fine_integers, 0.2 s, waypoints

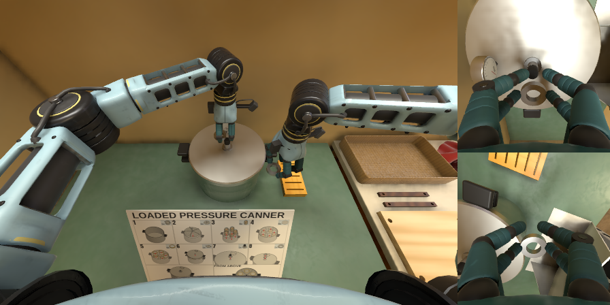R 392 -152 267, 0 0 -100, -94 -35 0, 14, tips 19 -18 129, 19 13 128, -19 25 131, -19 -25 131. L 515 9 273, 0 0 -100, -100 0 0, 17, tips 19 19 129, 19 -14 128, -19 -27 131, -19 26 130. Base. Head 0 53. Camera 129 -1 683, 60 0 -80, 0 -100 0
39237,-15177,26651,25770,-17939,22,1400,1852,-1766,12904,1857,1254,12809,-1857,2468,13072,-1857,-2540,13054,51504,949,27305,-22158,22250,-3,1669,1869,1903,12908,1857,-1385,12805,-1857,-2685,13064,-1857,2612,13029,0,0,0,8,9243

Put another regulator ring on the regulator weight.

39228,-15164,26676,25783,-17947,28,1383,1852,-1752,12899,1857,1201,12736,-1857,1136,12731,-1857,-1268,12730,51510,709,27334,-22156,22249,8,1647,1871,1857,12881,1857,-1363,12774,-1857,-1392,12758,-1857,1415,12735,0,0,-1,-10,9243
